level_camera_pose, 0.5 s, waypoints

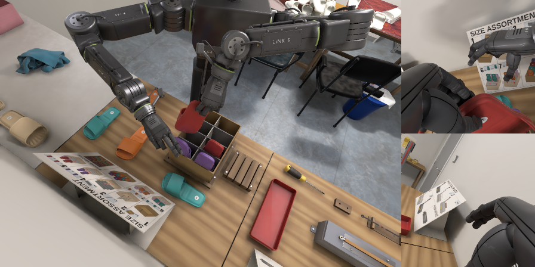R -26 585 297, 43 85 -31, 44 -50 -75, 76, tips 13 -5 104, 20 84 106, 5 84 105, -8 34 55, -18 33 50. L 53 503 392, -25 96 15, 14 -12 98, 7, tips 12 -28 105, 20 -48 106, 5 -49 105, -9 -36 47, -18 -35 43. Base. Camera 1690, 9 86 51, 99 -11 0
R494646324543585469544450425076t500500500i500500500m500500500r500500500l500500500 L513626348475596515514488598007t500500500i500500500m500500500r500500500l500500500 B500500500

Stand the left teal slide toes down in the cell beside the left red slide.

R497684316534593490589464471076t500501501r500500499l500500499 L511637358500600500551500586000t502484495i498509496m500507497
